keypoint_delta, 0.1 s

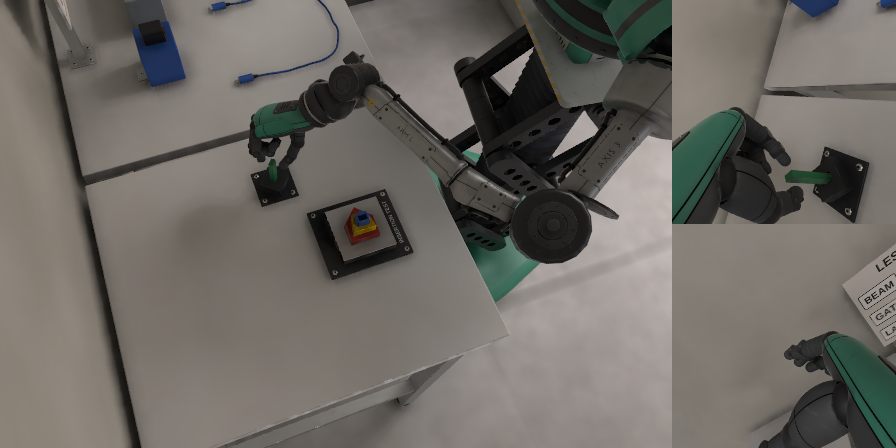R -74 478 745, -4 20 -98, -100 1 5, 96, tips 15 -12 123, 21 106 124, 4 106 125, -13 107 122, -28 104 102. L -74 842 512, -16 93 -33, 95 6 -30, 13, tips 15 -27 124, 15 -66 126, 6 -43 74, -10 -40 66, -21 -39 60. Base. Camera 929, 4 91 42, 100 -4 0

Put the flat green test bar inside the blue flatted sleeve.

R500500500 L500505498493500502505501498t500496500i500506500m500499500r500500500l500500500 B500500500
